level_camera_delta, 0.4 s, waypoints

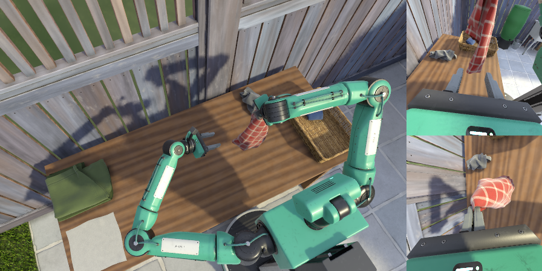R 235 996 595, -7 84 53, 51 49 -70, 2. L 59 1145 525, 82 43 39, 43 -1 -90, 49. Base. Camera 2326, 1 90 43, 100 -1 0

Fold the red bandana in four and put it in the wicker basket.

R500500500500500500501 L506498503500499499500 B500500500
